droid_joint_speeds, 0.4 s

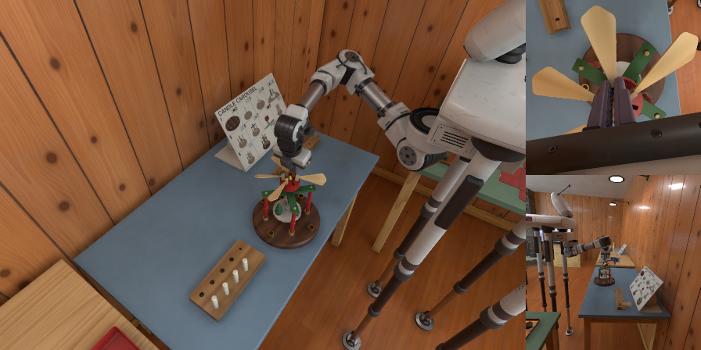R joints 26 109 -86 122 -71 101 5, 561 175 266, 1 -30 -95, -100 -1 0, 5. Torso joints 670. Base. Camera 228 832 990, 40 -57 -72, -81 -58 0

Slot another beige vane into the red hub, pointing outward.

[0.00, 0.00, 0.00, 0.00, 0.00, 0.00, 0.00, 0.82, 0.000, 0.000, 0.000, 0.000]
